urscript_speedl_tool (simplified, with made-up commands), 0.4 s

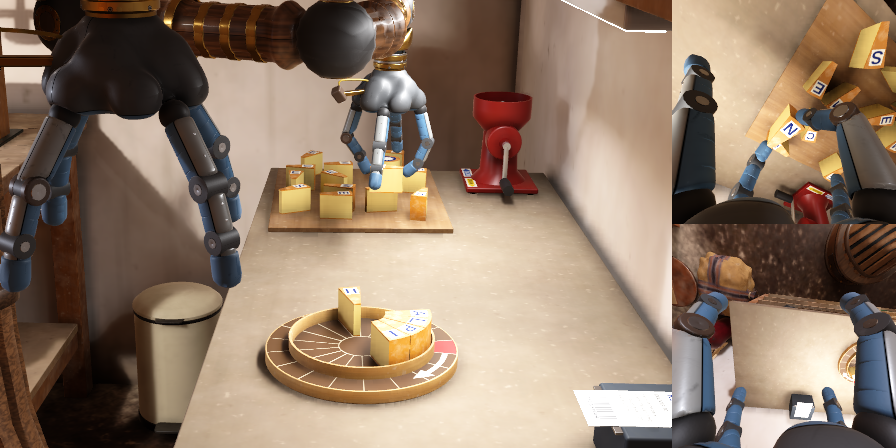R -165 262 762, 0 100 0, 64 0 77, 195, tips 0 -110 179, 109 0 179, 0 109 179, -109 0 179. L 99 457 1731, 0 100 0, -98 0 20, 55, tips 0 37 179, 129 0 171, 0 -38 178, -130 0 169. Base. Camera 573, 0 31 95, 100 -1 0

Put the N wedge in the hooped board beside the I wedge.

right: speedl(in_tool([0.000, 0.001, 0.000, 0.00, 0.00, 0.00]), a=5)
right: rq_move(0)
right: set_thumb([0.000, 0.000, 0.000])
right: set_index([0.000, 0.000, 0.000])
right: set_middle([0.000, 0.000, 0.000])
right: set_ring([0.000, 0.000, 0.000])
left: speedl(in_tool([0.166, -0.020, -0.050, 0.01, 0.00, -0.53]), a=5)
left: rq_move(202)
left: set_thumb([0.000, 0.000, 0.000])
left: set_index([-0.004, 0.000, 0.003])
left: set_middle([0.000, 0.000, 0.000])
left: set_ring([0.027, 0.000, 0.013])
set_base([0.000, 0.000, 0.000])
